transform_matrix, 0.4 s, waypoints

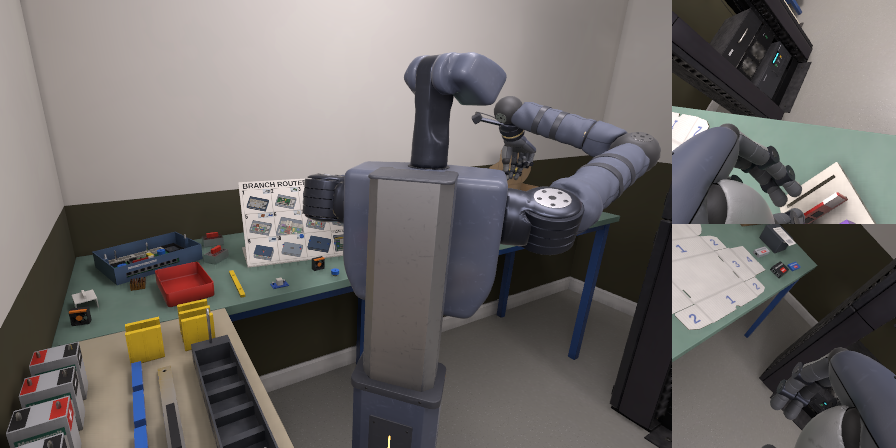R 561 -180 328, 0 1 -100, 88 -47 0, 29, tips 15 25 124, 24 69 125, 7 69 125, -10 40 66, -21 39 60. L 659 132 76, 0 0 -100, -13 99 0, 8, tips 15 -35 125, 23 -58 125, 6 -58 125, -10 -40 66, -21 -39 59. Base. Camera -727 -105 547, 89 34 -31, 36 -93 1
right matrix: 0.472 0.881 0.000 0.561 0.881 -0.472 0.007 -0.180 0.006 -0.004 -1.000 0.328; gripper: 0.029; thumb: 0.015 0.025 0.124; index: 0.024 0.069 0.125; middle: 0.007 0.069 0.125; ring: -0.010 0.040 0.066; little: -0.021 0.039 0.060
left matrix: -0.991 -0.132 0.002 0.659 -0.132 0.991 0.003 0.132 -0.002 0.003 -1.000 0.076; gripper: 0.008; thumb: 0.015 -0.035 0.125; index: 0.023 -0.058 0.125; middle: 0.006 -0.058 0.125; ring: -0.010 -0.040 0.066; little: -0.021 -0.039 0.059
base: 0.000 0.000 0.000

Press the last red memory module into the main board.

right matrix: 0.472 0.881 0.000 0.561 0.881 -0.472 0.007 -0.180 0.006 -0.003 -1.000 0.329; thumb: 0.016 0.025 0.124; ring: -0.010 0.041 0.066
left matrix: -0.990 -0.141 0.001 0.659 -0.141 0.990 0.004 0.131 -0.002 0.003 -1.000 0.036; gripper: 0.011; thumb: 0.015 -0.033 0.125; index: 0.023 -0.060 0.125; middle: 0.006 -0.060 0.125
